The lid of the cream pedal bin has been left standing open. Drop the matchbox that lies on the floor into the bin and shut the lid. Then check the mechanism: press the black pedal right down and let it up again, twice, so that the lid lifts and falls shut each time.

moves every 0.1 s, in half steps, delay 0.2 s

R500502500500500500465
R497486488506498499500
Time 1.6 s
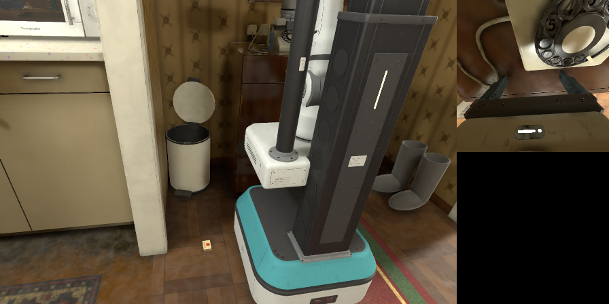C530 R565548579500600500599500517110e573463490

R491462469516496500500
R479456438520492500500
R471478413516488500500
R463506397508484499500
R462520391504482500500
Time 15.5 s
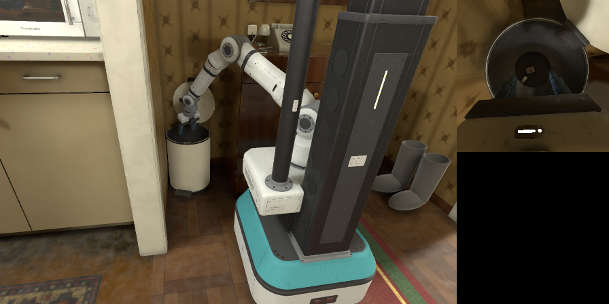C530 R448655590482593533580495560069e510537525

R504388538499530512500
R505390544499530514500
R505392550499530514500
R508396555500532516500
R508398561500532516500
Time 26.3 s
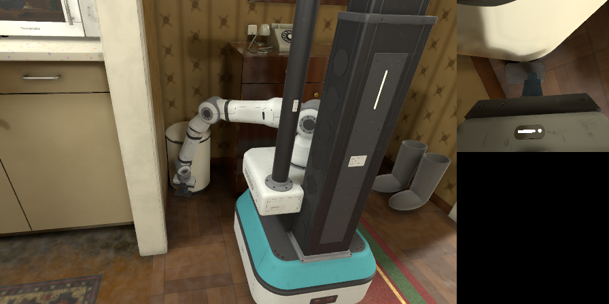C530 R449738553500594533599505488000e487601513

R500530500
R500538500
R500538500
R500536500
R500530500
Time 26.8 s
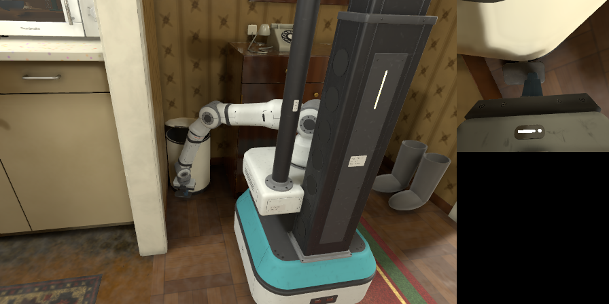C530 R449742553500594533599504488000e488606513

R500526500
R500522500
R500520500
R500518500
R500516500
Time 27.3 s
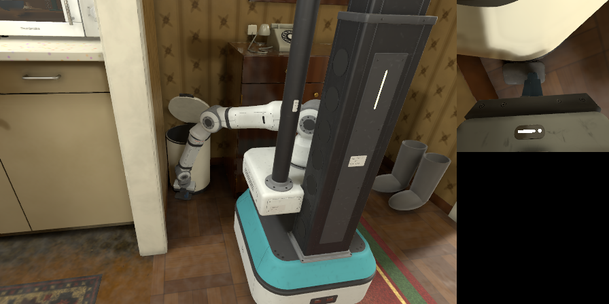C530 R449745553500594533599504488000e489610513

R500516498
R500514498
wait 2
R500498498
R500482498
R500464500
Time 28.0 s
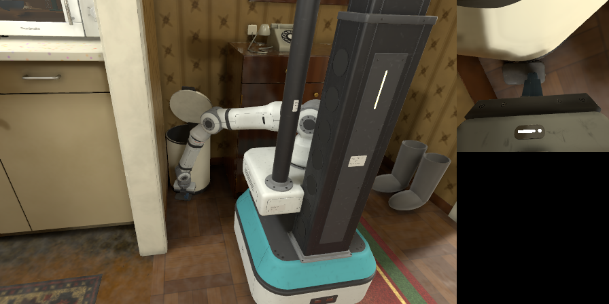C530 R449746553500594533599504488000e489610512

R500458502
R500464502
R500474500
R500486500
hold
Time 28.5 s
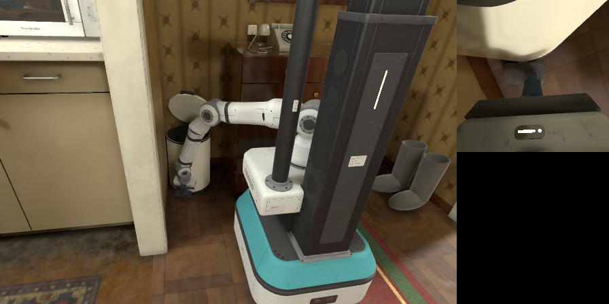C530 R449738553500594533599505488000e487600514

hold
hold
hold
hold
hold
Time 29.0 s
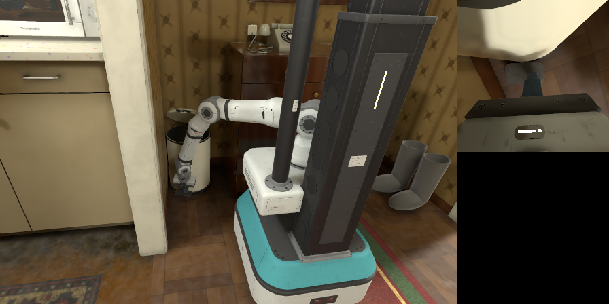C530 R449736553500594533599505488000e487599514

hold
hold
hold
R507470487500498498540
R515438474497498494540
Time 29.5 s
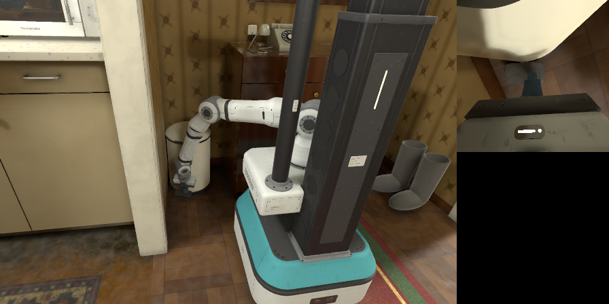C530 R449736553500594533599505488000e487600514

R524414461495496492540
R535414454495496488540
R543410447495494488540
R546414443495494488540
R548416443495494488540
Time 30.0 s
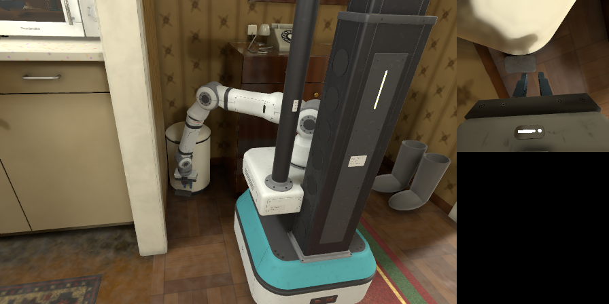C530 R454719545504595530600499491032e485576510

R544420445495494490535
R539432454497494492500
R532448464497496494500
R520470478
hold
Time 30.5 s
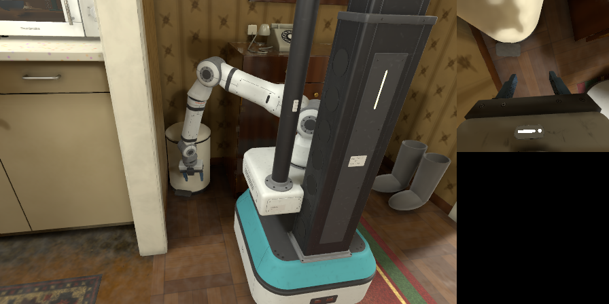C530 R465699532509596528600491496077e487555503

R502502498500500498500
hold
hold
hold
hold
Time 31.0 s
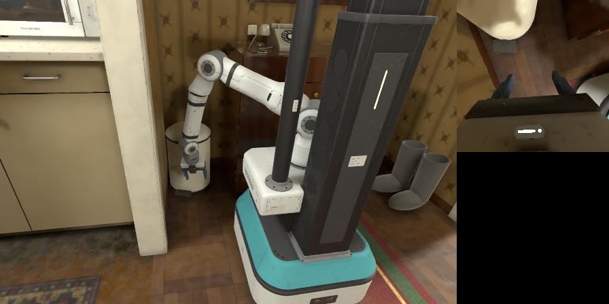C530 R466696530510596527599490497080e488553503

hold
hold
hold
hold
hold
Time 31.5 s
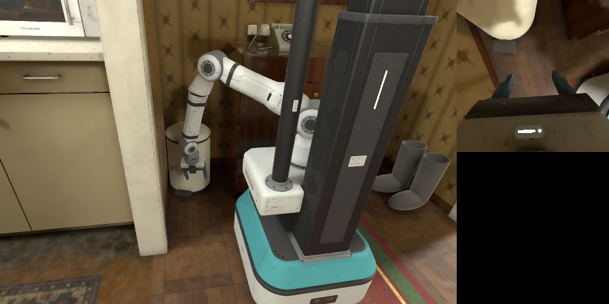C530 R466696530511596527599490497080e488553503

hold
hold
hold
hold
hold
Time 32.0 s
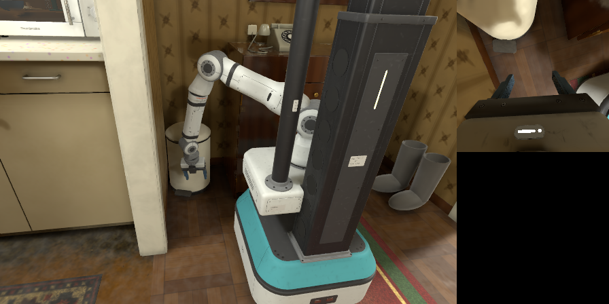C530 R466696530511596527599490497080e488553503

done
